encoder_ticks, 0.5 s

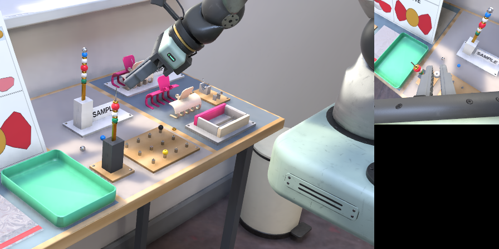R joints -64 27 -42 144 -36 -36 -145, 435 223 188, 55 41 -73, 60 -80 0, 11. Torso joints 546. Camera -262 952 647, 53 -70 -48, -75 -65 11
1321,2355,1575,3683,1636,1641,401,11,546

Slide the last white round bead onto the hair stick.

1344,2297,1620,3636,1476,1655,431,8,546
